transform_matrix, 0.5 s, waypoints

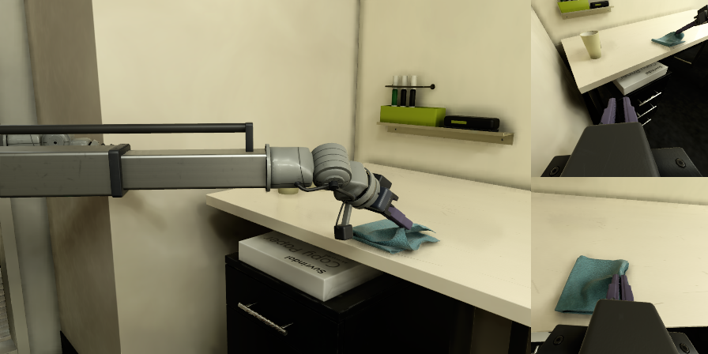R 889 -677 791, 83 -7 -56, -8 -100 0, 2. L 641 -145 814, 78 -41 -47, -47 -88 0, 13. Camera 149 -1140 1068, 63 74 -22, 76 -65 0
right matrix: 0.555 -0.083 0.827 0.889 -0.050 -0.997 -0.066 -0.677 0.830 -0.005 -0.558 0.791; gripper: 0.002
left matrix: 0.411 -0.470 0.781 0.641 -0.220 -0.883 -0.415 -0.145 0.885 -0.001 -0.466 0.814; gripper: 0.013

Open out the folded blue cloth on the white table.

right matrix: 0.389 -0.088 0.917 0.888 -0.034 -0.996 -0.081 -0.635 0.921 0.000 -0.390 0.832; gripper: 0.005
